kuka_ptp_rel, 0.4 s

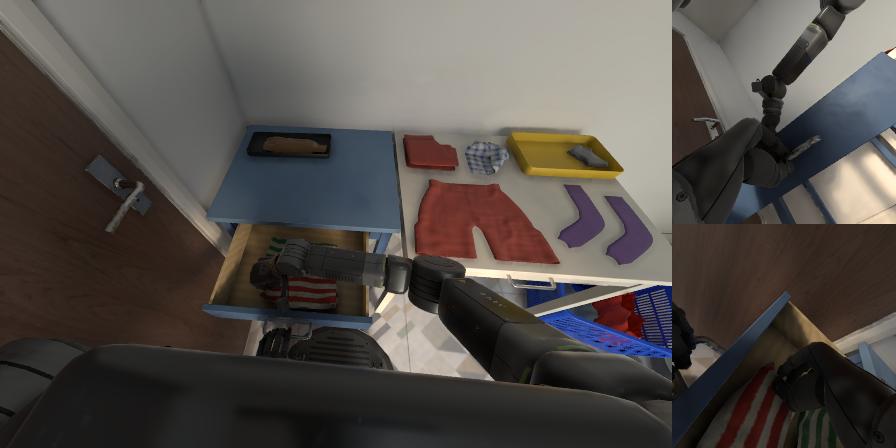R joints 45 -5 -89 77 47 -48 -12, 278 225 701, 5 0 -100, -5 100 0, 0, tips 21 44 122, 24 59 127, 3 55 125, -13 49 122, -27 51 110. L joints -32 25 -50 82 -132 -82 139, 152 152 690, 89 2 -45, -45 2 -89, 0, tips 15 -41 124, 20 -50 125, 5 -46 122, -13 -48 122, -29 -53 110. Torso joints 297. Base. Head 5 55. Camera 79 8 1375, 54 5 -84, 9 -100 0

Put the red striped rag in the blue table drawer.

R: PTP_REL {A1 -0.38, A2 -1.03, A3 -0.18, A4 -1.94, A5 0.12, A6 0.80, A7 -0.71}
L: SET_little({little_x 1.0, little_y 0.2, little_z 0.0})
